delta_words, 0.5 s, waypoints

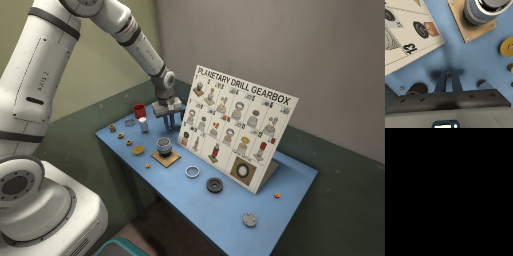R -115 549 694, 1 100 0, -92 1 -40, 13. Base. Camera 593, -2 63 78, 100 3 0

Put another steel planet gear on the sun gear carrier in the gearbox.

R left 15 up 57 near 56 cw 3 close 4 B500500500
